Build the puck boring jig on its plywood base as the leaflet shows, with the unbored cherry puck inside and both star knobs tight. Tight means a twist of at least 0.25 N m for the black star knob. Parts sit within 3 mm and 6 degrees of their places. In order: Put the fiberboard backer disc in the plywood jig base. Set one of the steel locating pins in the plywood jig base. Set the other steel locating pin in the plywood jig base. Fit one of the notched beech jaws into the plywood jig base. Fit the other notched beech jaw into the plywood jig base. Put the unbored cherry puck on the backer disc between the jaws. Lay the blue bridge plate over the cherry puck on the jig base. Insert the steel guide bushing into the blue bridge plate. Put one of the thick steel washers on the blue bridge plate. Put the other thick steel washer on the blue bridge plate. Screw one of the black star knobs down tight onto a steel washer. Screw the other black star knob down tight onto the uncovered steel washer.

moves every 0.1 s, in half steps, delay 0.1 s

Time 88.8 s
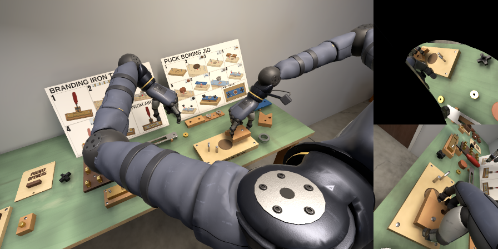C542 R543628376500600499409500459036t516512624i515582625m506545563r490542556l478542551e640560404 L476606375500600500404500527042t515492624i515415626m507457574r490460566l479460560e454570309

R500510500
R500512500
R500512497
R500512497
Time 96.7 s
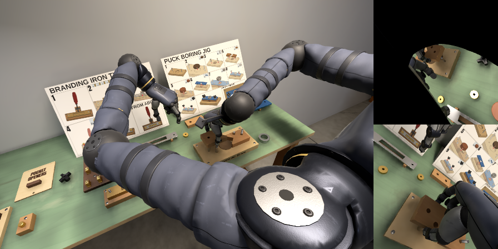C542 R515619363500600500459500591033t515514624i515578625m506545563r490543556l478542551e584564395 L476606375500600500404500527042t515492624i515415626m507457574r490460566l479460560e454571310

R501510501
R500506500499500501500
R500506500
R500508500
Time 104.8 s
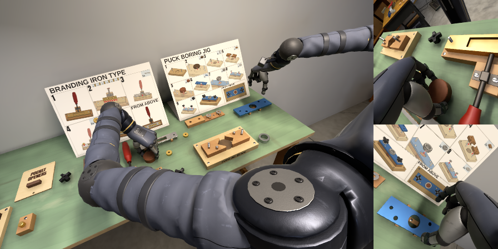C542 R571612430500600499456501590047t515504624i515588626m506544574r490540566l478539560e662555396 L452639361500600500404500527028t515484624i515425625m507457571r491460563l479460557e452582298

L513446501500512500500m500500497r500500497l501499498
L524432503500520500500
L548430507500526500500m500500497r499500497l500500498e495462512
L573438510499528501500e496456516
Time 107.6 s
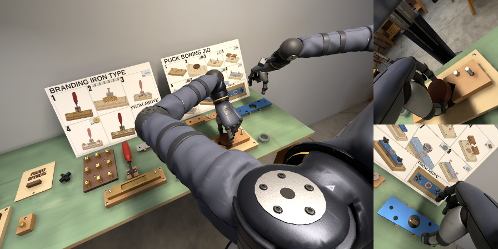C542 R571612430500600499456501590047t515504624i515588626m506544574r490540566l478539560e662555396 L528628369505600497459505591029t515484624i515425625m507455563r490457556l478458551e475574332

L500510500
L500510500
L500512500
L501512499
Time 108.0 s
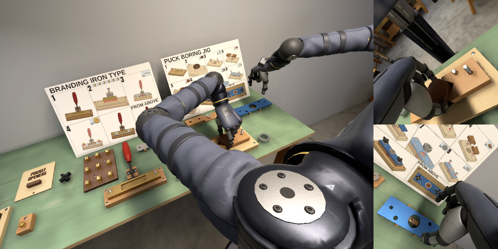C542 R571612430500600499456501590047t515504624i515588626m506544574r490540566l478539560e662555396 L528630369505600497459505591029t515484624i515425625m507455563r490457556l478458551e475575332

L501510499
L500510500
L500512500
L499512499
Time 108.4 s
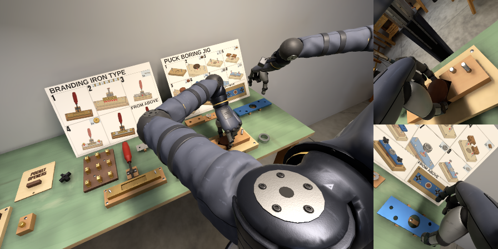C542 R571612430500600499456501590047t515504624i515588626m506544574r490540566l478539560e662555396 L528632369504600497459505591029t515484624i515425625m507455563r490457556l478458551e476576332

L499508499
L499506499
hold
hold
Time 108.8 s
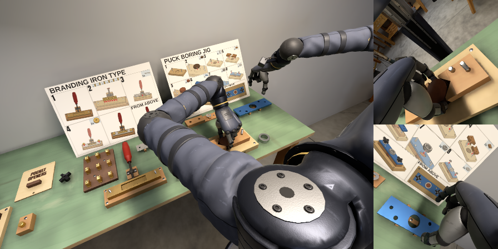C542 R571612430500600500456500590047t515504624i515588626m506544574r490540566l478539560e662555396 L528633369504600497459504591028t514483624i514424625m507455563r490457556l478458551e476577332

L500500500t500488498i502513498
R500500500 L500498500t500499500i500501500
L500498500t500501500i500499500
Lt500502500i500497500
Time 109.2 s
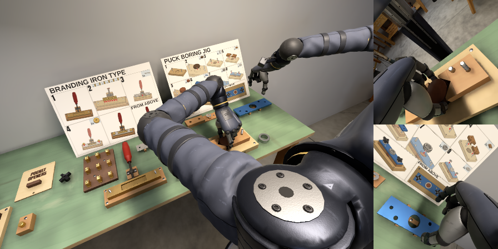C542 R571612430500600499456501590047t515504624i515588626m506544574r490540566l478539560e662555396 L528633369504600497459505591030t514485624i515423625m507455563r490457556l478458551e476577332

Lt500503500i500497500
Lt500506500i500494500m500501502r500501502l500500501
Lm500501506r500502504l501502503
Lt500503500r500504505l501503504
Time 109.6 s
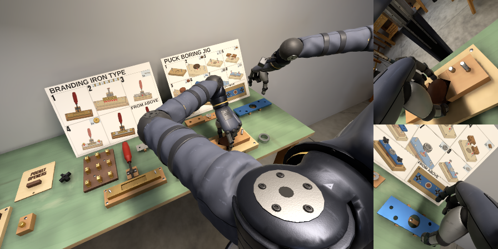C542 R571612430500600499456501590047t515504624i515588626m506544574r490540566l478539560e662555396 L528633369505600497459505591037t514489624i515418626m507456564r490457556l478458552e476577332

R500502500 L500496500t501500500m500500506r500502506l501502506
R500512500 L499482499m500500506r500501504e496486502
R500524500500502500500 L496466496500496500500e489478498
R500540500 L481452482500484500500r500500502l500500502e465474479
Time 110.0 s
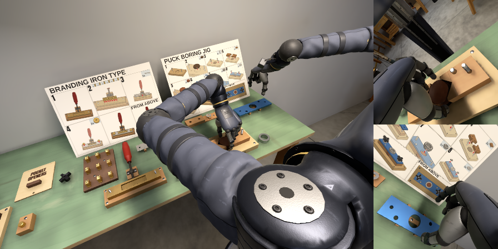C542 R571614430500600499456501590047t515504624i515588626m506544574r490540566l478539560e662555396 L528630369504600497458505591039t515490624i514416625m507456572r490460563l479461558e475576332

R499552499500502500500 L462446465500474500500t500499500i501501500r500500503
R499556499500502500500 L443450450501466501500t500494500i501505500r500500502
R499554499501504499500 L433456437500462503500t500499500i501500500r500500502
R499544499 L428464433500462503500i500501500
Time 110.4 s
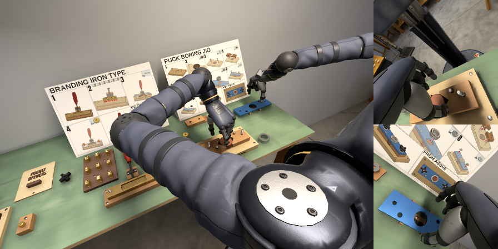C542 R572625430500600499458501591047t515504624i515588626m506544574r490540566l478539560e661559396 L519620361504600499441503580035t515487624i515419625m507456574r490460565l478461559e464571322

R499530499 L427468432499462501500i500499500e432480394
L425470433499462501500e441474388
R503502500 L427472432500462503500
L427474432500464503500
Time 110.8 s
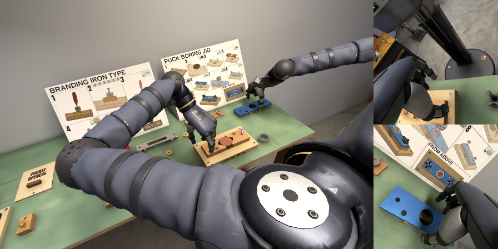C542 R571631430501600500459501591047t515504624i515588626m506544574r490540566l478539560e659562397 L503613346502600500420502560036t515489624i515418625m507456574r490460566l478461559e449566299

L428474433499464501500
R500500500 L431476439499466501500
L439478446497468503500
L455482458497476503500
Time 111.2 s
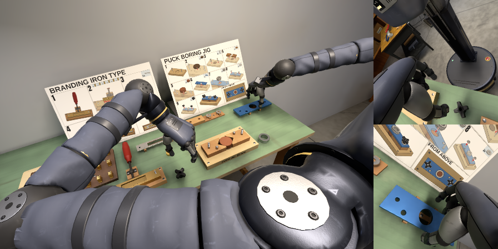C542 R571630430501600500459501591047t515504624i515588626m506544574r490540566l478539560e660562397 L487607333501600501407500537037t515489624i515418625m507456574r490460566l478461559e443563274

R500500500 L471488473499486501500
L484494488500492500500
hold
hold
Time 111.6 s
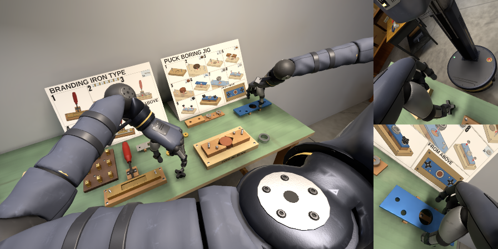C542 R571631430501600500459501591047t515504624i515588626m506544574r490540566l478539560e660562397 L482605327500600500404500527037t515489624i515418625m507456574r490460566l478461559e443561262

hold
R500512500500500503500
R497522500
R499528501
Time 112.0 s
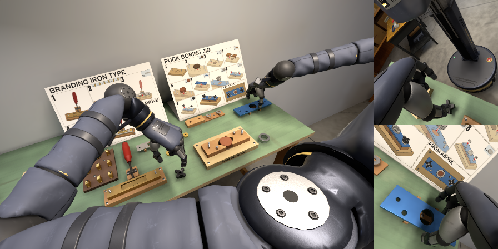C542 R571632430500600500459500591047t515504624i515588626m506544574r490540566l478539560e660563397 L482605327500600500404500527037t515489624i515418625m507456574r490460566l478461559e443561262

R499526501t500504500i500498500
R500524500
R499520499t500504500i500497500
Rt500504500i500497500 L501500499
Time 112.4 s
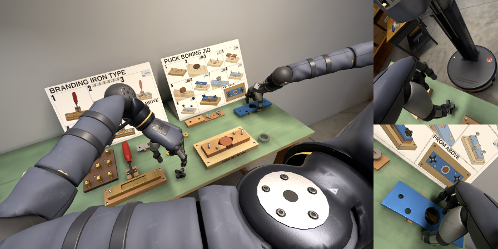C542 R571638430500600500459500591043t515507624i515587626m506544574r490540566l478539560e659566397 L482605328500600500404500527037t515489624i515418625m507456574r490460566l478461559e443561262

R500504500t500504500
Ri500497500
Rt500504500i500497500
Ri500497500
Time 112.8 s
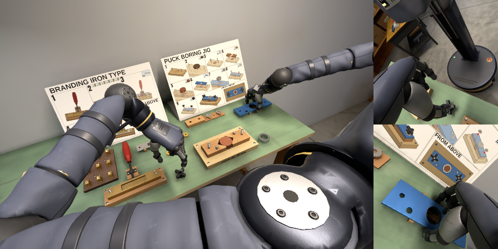C542 R571639430500600500459500591038t515511624i515583626m506544574r490540566l478539560e658566397 L482605327500600500404500527037t515489624i515418625m507456574r490460566l478461559e443561262

Rt500499500i500496500
Rt500498500i500496500
Rt500499500i500500499
Rt501514499i501488498m500500499r500500499l500500499
Rt502528495i503475495m500500497r500500497l501500497 L500500500
Rt503537491i504466491
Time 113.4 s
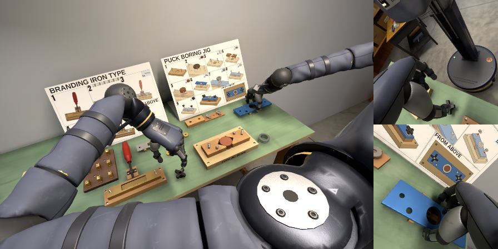C542 R571639430500600500459500591034t515513625i515579625m506544574r490540565l478539559e658566397 L482605327500600500404500527037t515489624i515418625m507456574r490460566l478461559e443561262

Ri504466491m500500497r500500497
Rt503537490i504464489m500500497r500500497l501500497
R500498500m500500497
R501484499m500500497r500500497
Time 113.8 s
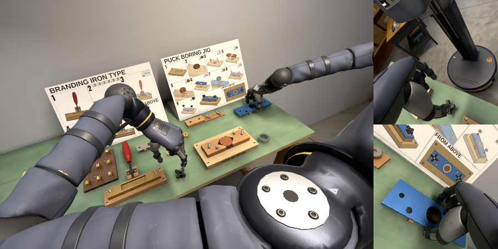C542 R571639430500600500459500591032t515514625i516579625m506544569r490540562l479539556e658566397 L482605327500600500404500527037t515489624i515418625m507456574r490460566l478461559e443561262

R498468496m500500497r500501497l500500498
R487448482
R473436461m500500497r500501497l500500498e490474507
R458438442e472472515
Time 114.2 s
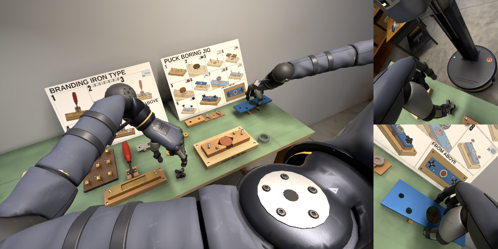C542 R569631428499600500459500591032t515514625i517579625m506544566r490541558l479539553e659564397 L482605328500600500404500527037t515489624i515418625m507456574r490460566l478461559e443561262

R446452426 Le500494503
R442466416m500501498r499501499l500501499
R439472413 L500500500500500500500
R440480412
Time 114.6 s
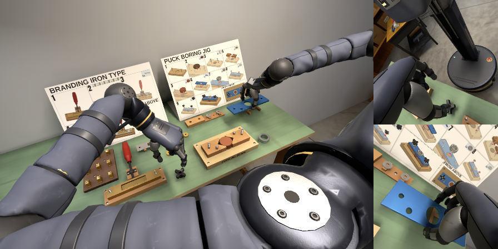C542 R558621412499600500459500591032t515514625i517579625m506545564r490541557l479540552e650560401 L482605328500600500404500527037t515489624i515418625m507456574r490460566l478461559e443561262

R437482412t504536490r500502499l500501499
R437484412
R437484412e394496508
R437486412
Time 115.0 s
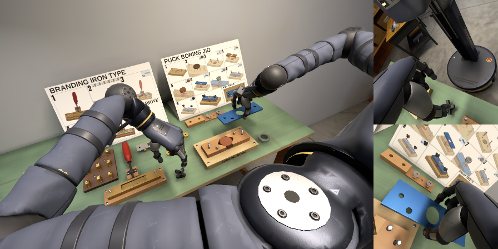C542 R544618393499600500459500591033t515514625i517579625m506545563r490543556l478541551e631561405 L482606327500600500404500527037t515489624i515418625m507456574r490460566l478461559e443561262

R439490413
R445500419 L500498500
R452510428e407510479
R466520452
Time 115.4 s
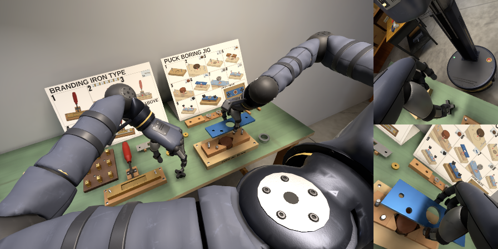C542 R532617374500600500459500591033t516514625i517579625m506545563r490543556l478541551e607562404 L482605327500600500404500527037t515489624i515418625m507456574r490460566l478461559e443561262

R484524477
R495518493
hold
hold
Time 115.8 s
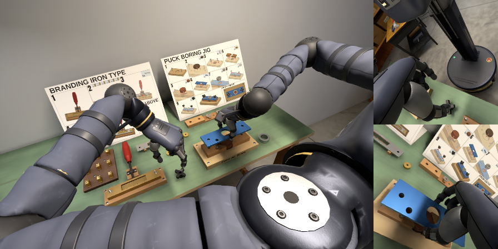C542 R528621370500600500459500591033t516514625i517579625m506545563r490543556l478541551e598565401 L482605328500600500404500527037t515489624i515418625m507456574r490460566l478461559e443561262

hold
R500498497t505536490l500501500
R501502499
R503508497501502499500
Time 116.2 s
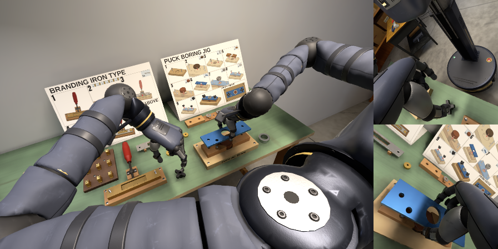C542 R528621370500600500459500591033t517514625i517579625m506545563r490543556l478542551e598565401 L482605327500600500404500527037t515489624i515418625m507456574r490460566l478461559e443561262

R503510497501504499500
R500506497
R500506500
R501508501
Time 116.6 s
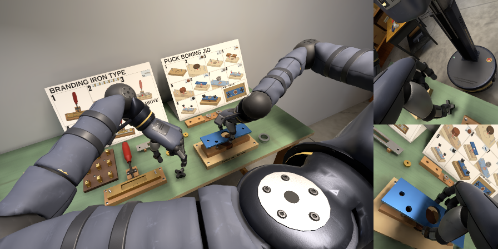C542 R528623369500600500461500592033t518514625i517579625m506545563r490543556l478542551e597566401 L482605327500600500404500527037t515489624i515418625m507456574r490460566l478461559e443561262

R501510501
R501512501
R500498500
R501498501
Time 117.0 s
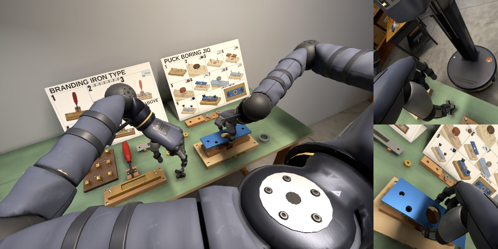C542 R528624369500600501461499592033t518515625i517579625m506545563r490543556l478542551e597567401 L482605327500600500404500527037t515489624i515418625m507456574r490460566l478461559e443561262

hold
Rt501536489
hold
hold
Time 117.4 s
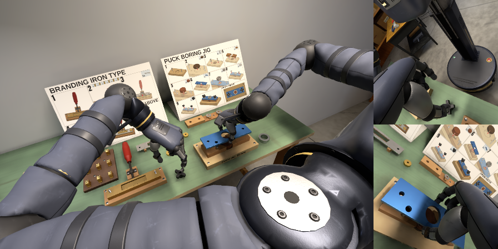C542 R528624369500600500461500592033t518515624i517579625m506545563r490543556l478542551e597567401 L482605327500600500404500527037t515489624i515418625m507456574r490460566l478461559e443561262

R499502504
R499502507501500499500
hold
R499500501
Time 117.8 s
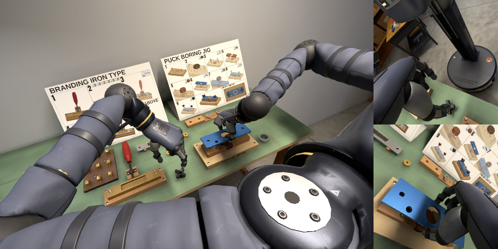C542 R528624370501600501461500592033t517514624i517579625m506545563r490543556l478542551e597567401 L482605327500600500404500527037t515489624i515418625m507456574r490460566l478461559e443561262

R499498499
R500498497
R503498497
hold
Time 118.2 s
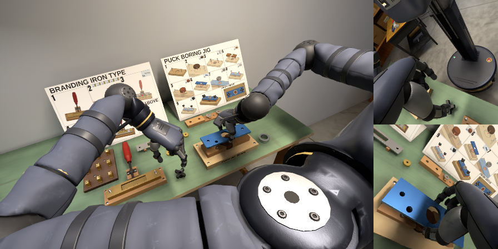C542 R528624370501600501461500592033t517514624i517579625m506545563r490543556l478542551e597567401 L482605328500600500404500527037t515489624i515418625m507456574r490460566l478461559e443561262

R503498503
hold
R499500501
R499502499
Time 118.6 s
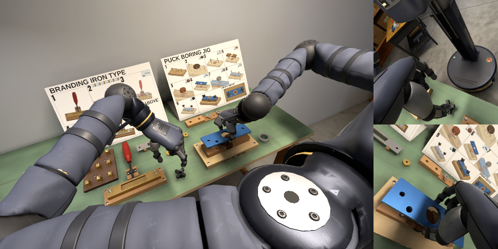C542 R529624370501600501461500592033t517514624i517579625m506545563r490543556l478542551e598567401 L482605328500600500404500527037t515489624i515418625m507456574r490460566l478461559e443561262

hold
hold
R500500500
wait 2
R500504500
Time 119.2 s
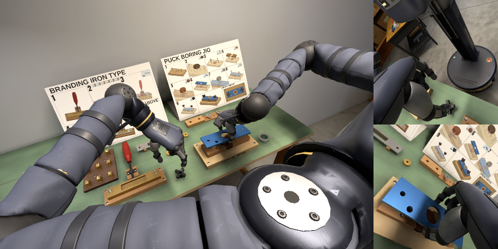C542 R528625370501600501461499592033t517514624i517579625m506545563r490543556l478542551e597567401 L482605328500600500404500527037t515489624i515418625m507456574r490460566l478461559e443561262

R500508500
R501510499
R501510499
R500512500
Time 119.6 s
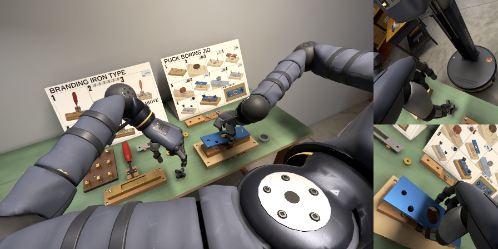C542 R528626370501600501461499592033t517515624i517579625m506545563r490543556l478542551e597568400 L482605327500600500404500527037t515489624i515418625m507456574r490460566l478461559e443561262

R500512500
R500498500
hold
hold
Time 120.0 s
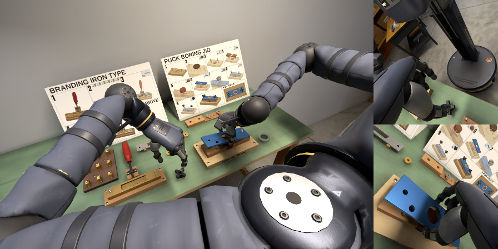C542 R529627370501600501461499592033t517515624i517579625m506545563r490543556l478542551e597569400 L482605327500600500404500527037t515489624i515418625m507456574r490460566l478461559e443561262

hold
hold
hold
R499500501
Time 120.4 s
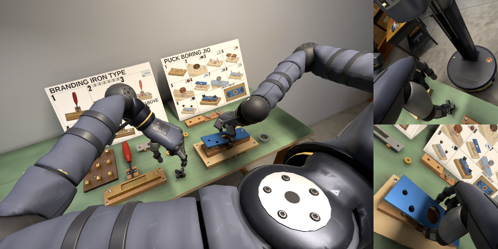C542 R528627370501600501461499592033t516514624i517579625m506545563r490543556l478542551e597569400 L482605327500600500404500527037t515489624i515418625m507456574r490460566l478461559e443561262

R497502503
R496502502
R496502499
R498502496
R500502494
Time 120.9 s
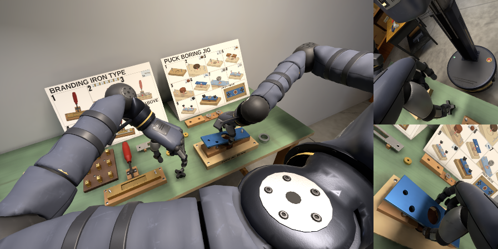C542 R528627370501600501461499592033t516514624i516578625m506545563r490543556l478542551e597569400 L482605327500600500404500527037t515489624i515418625m507456574r490460566l478461559e443561262

R501502496
R504502498499498499500
R504502501
R502500504
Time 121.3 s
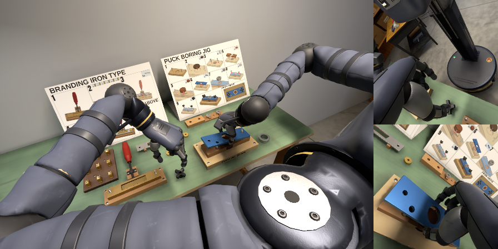C542 R529627370501600501460500592033t516514624i517579625m506545563r490543556l478542551e597569400 L482605328500600500404500527037t515489624i515418625m507456574r490460566l478461559e443561262

R500502503
R497504500
hold
Rt504536490
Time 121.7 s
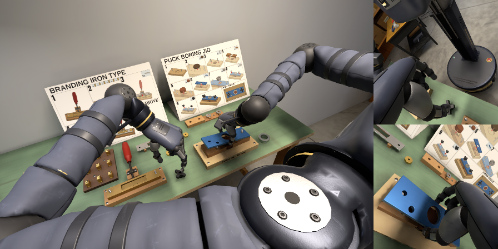C542 R529627370501600501460500592033t516514624i517578625m506545563r490543556l478542551e598569400 L482605327500600500404500527037t515489624i515418625m507456574r490460566l478461559e443561262

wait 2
R499494501
R499484501
R499476501
R500476500
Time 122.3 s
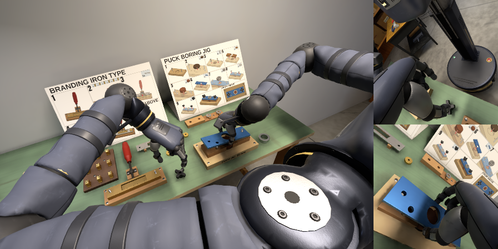C542 R528626370501600500460500592033t516514624i517578625m506545563r490543556l478542551e598568400 L482605328500600500404500527037t515489624i515418625m507456574r490460566l478461559e443561262

R500484500
hold
hold
hold
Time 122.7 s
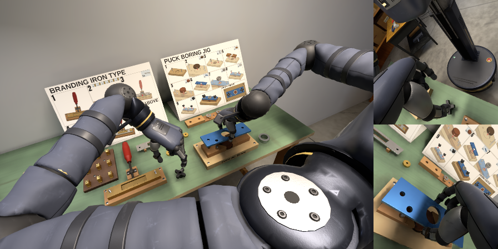C542 R528623370501600500460500592033t517514624i517578625m506545563r490543556l478542551e598567401 L482605327500600500404500527037t515489624i515418625m507456574r490460566l478461559e443561262

R501498499501500499500
R501498496504498496500
R501500496505496494500
R501504499503498497500
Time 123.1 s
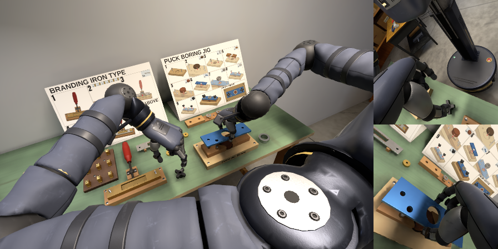C542 R528623370503600502460500591033t517514624i517578625m506545563r490543556l478542551e597567400 L482605328500600500404500527037t515489624i515418625m507456574r490460566l478461559e443561262

R500506500
R500508500
R501510499
R501510499
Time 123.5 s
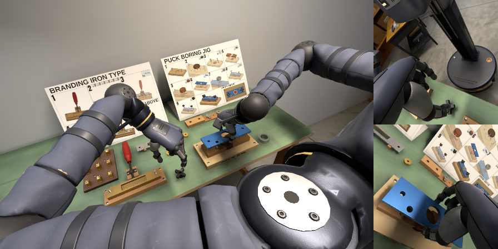C542 R528624370504600503459499591033t517514624i517578625m506545563r490543556l478542551e596567400 L482605328500600500404500527037t515489624i515418625m507456574r490460566l478461559e443561262

R500510500e500500500
R500510500e499500499
R501510499e499504499
R501510499e499504499
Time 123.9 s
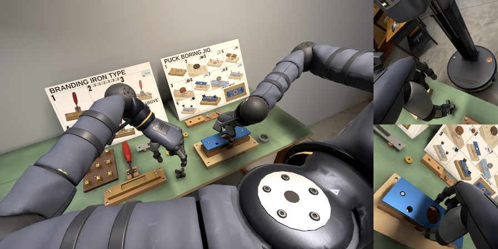C542 R528627370504600503459499591033t517514624i517578625m506545563r490543556l478542551e596568400 L482605328500600500404500527037t515489624i515418625m507456574r490460566l478461559e443560262

R500510500
R500510500
R500510500
R500510500
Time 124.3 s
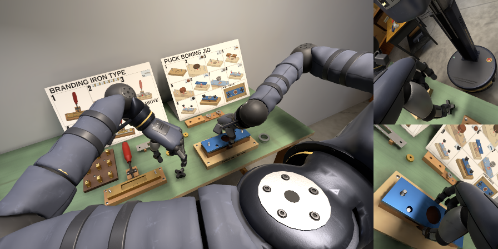C542 R529629370504600503459499591033t517514624i517578625m506545563r490543556l478542551e596569400 L482605328500600500404500527037t515489624i515418625m507456574r490460566l478461559e443561262

R500510500
R501506499
hold
hold
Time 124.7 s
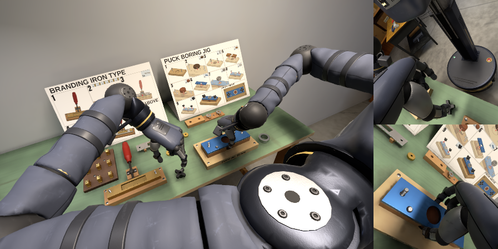C542 R528631370504600503459499591033t517514624i517579625m506545563r490543556l478542551e596570399 L482605327500600500404500527037t515489624i515418625m507456574r490460566l478461559e443561262

R500502500t502524496i501476495
R500500500t501506500i500494500
Rt500499500i500501500
Rt500498500i501502500
Rt500497500i500503500
Rt500494499i500505500m500500501r500499501l500500501
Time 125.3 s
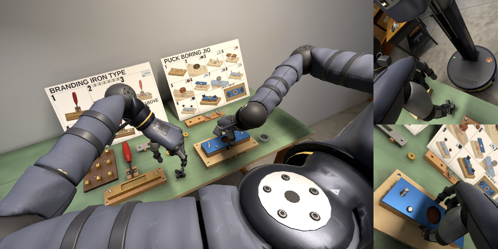C542 R528631370504600503459499591037t517511624i517581625m506545563r490543556l478542551e596570399 L482605327500600500404500527037t515489624i515418625m507456574r490460566l478461559e443561262

Rt499492500i499509500m500499505r500498504l501498503
Rt499495500i499506500m500500506r500499503l501498506
R500498500t499499501i499502500m500500506r500498506l501499503 L501500501
R501486501500498500500t499501500m500500506r500500504l501498503 L513502507
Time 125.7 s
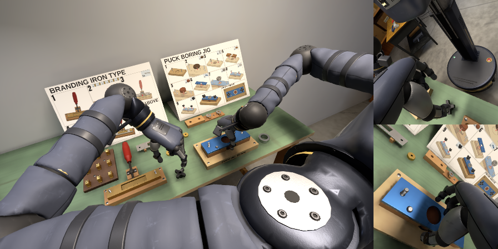C542 R528631370504600503459499591047t516504624i516589625m506544568r490542559l478540555e596570399 L482605327500600500404500527037t515489624i515418625m507456574r490460566l478461559e443561262

R504470504500496500500m500499505r500500504l501498503 L527504515
R516458521500486500500m500499504r500501503 L546508527
R534454543499478501500t500503500i500497500r500499503l500500503 L565512539
R551456563499470501500t500511500i500488500e616454528 L582514546
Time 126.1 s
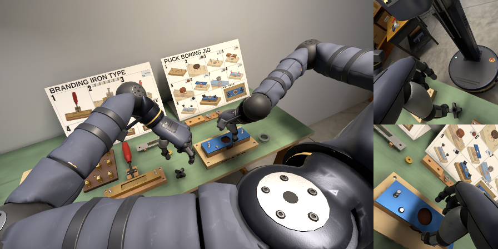C542 R531624372504600503452499588045t515506624i515588625m506543574r490541564l479538558e599567401 L489607332500600500404500527037t515489624i515418625m507456574r490460566l478461559e442562267

R559464574499466501500t500512500e641456522 L590516550
R562470580499466501500t500511500i500488500r500500501e649466507 L591516552
R564474581499466501500t500508500i500495500e650474489 L591516552
R564478581499464501500t500501500i500495500 L590518550
